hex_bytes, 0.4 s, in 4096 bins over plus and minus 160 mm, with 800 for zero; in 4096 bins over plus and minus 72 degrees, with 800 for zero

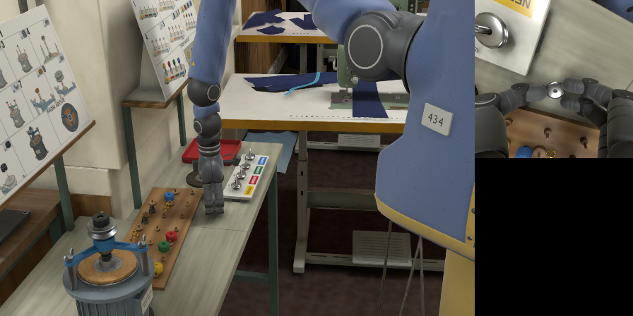R -106 934 1591, 0 100 1, 11 1 -99, 20, tips 0 -22 158, 15 21 160, -15 21 160. Base. Camera 936, -2 44 90, 100 4 0

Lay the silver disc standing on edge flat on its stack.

7FC8037CA800800800F6C800800800800800800800800800800800800
